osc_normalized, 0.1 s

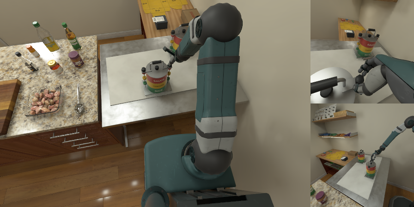R 654 23 233, 10 41 -91, 82 -56 -16, 34, tips 15 22 124, 24 71 126, 7 71 125. Base. Head -4 62. Camera 4 168 934, 46 -3 -88, -7 -100 0

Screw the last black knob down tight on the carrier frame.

[0.008, 0.004, 0.000, -0.085, 0.025, 0.136, 0.28, 0.000, 0.000, 0.000, 0.000, 0.000, 0.000, 0.000, 0.000, 0.000, 0.000, 0.000, 0.000, 0.000, 0.000]
